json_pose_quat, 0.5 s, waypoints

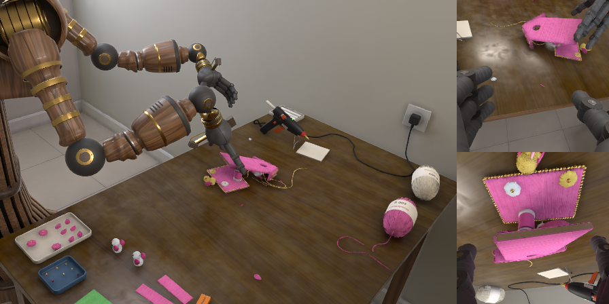R 595 -414 88, 46 -1 -89, -3 100 -3, 126, tips 0 -76 145, 23 101 130, 0 74 147, -23 101 130. L 682 -111 127, 9 -88 -47, -98 -15 9, 90, tips 0 54 145, 23 -53 147, 0 -53 147, -23 -53 147. Camera 69 -1421 814, 39 76 -53, 91 -40 9
{"right": {"position": [0.595, -0.414, 0.088], "rotation": [0.239, -0.021, 0.971, -0.011], "gripper": 0.126, "thumb": [0.000, -0.076, 0.145], "index": [0.023, 0.101, 0.130], "middle": [0.000, 0.074, 0.147], "ring": [-0.023, 0.101, 0.130]}, "left": {"position": [0.682, -0.111, 0.127], "rotation": [0.366, 0.665, -0.540, 0.363], "gripper": 0.090, "thumb": [0.000, 0.054, 0.145], "index": [0.023, -0.053, 0.147], "middle": [0.000, -0.053, 0.147], "ring": [-0.023, -0.053, 0.147]}}

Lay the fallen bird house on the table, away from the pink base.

{"right": {"position": [0.654, -0.390, 0.097], "rotation": [0.014, 0.054, 0.978, -0.202], "thumb": [0.000, -0.075, 0.144], "index": [0.023, 0.103, 0.128], "middle": [0.000, 0.073, 0.147], "ring": [-0.023, 0.103, 0.129]}, "left": {"position": [0.682, -0.110, 0.126]}}
